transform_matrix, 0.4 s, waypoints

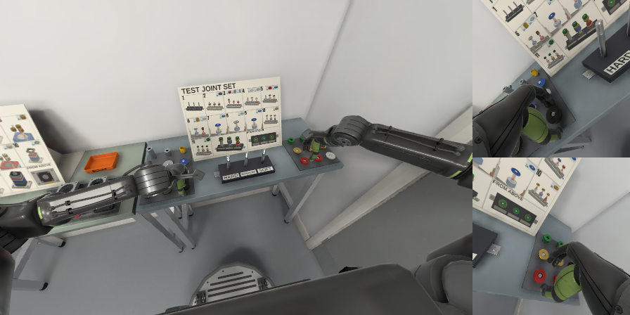R 478 -377 872, 0 -1 -100, 98 -18 0, 44, tips 15 17 124, 23 76 125, 6 76 125, -10 40 66, -22 39 60. L 441 123 828, 0 0 -100, -100 2 0, 50, tips 15 -15 125, 24 -80 125, 7 -80 126, -10 -40 66, -21 -39 60. Base. Head -10 48. Camera 99 -15 1333, 66 -12 -74, -17 -98 0
right matrix: 0.182 0.983 -0.003 0.478 0.983 -0.182 -0.011 -0.377 -0.012 -0.001 -1.000 0.872; gripper: 0.044; thumb: 0.015 0.017 0.124; index: 0.023 0.076 0.125; middle: 0.006 0.076 0.125; ring: -0.010 0.040 0.066; little: -0.022 0.039 0.060
left matrix: -0.024 -1.000 0.002 0.441 -1.000 0.024 -0.004 0.123 0.004 -0.002 -1.000 0.828; gripper: 0.050; thumb: 0.015 -0.015 0.125; index: 0.024 -0.080 0.125; middle: 0.007 -0.080 0.126; ring: -0.010 -0.040 0.066; little: -0.021 -0.039 0.060
base: 0.000 0.000 0.000
head: -0.174 0.839

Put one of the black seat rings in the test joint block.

right matrix: 0.181 0.983 -0.004 0.478 0.983 -0.182 -0.011 -0.377 -0.012 -0.002 -1.000 0.872; index: 0.023 0.077 0.125; little: -0.021 0.039 0.060
left gripper: 0.034; thumb: 0.015 -0.023 0.125; index: 0.024 -0.071 0.125; middle: 0.007 -0.071 0.125
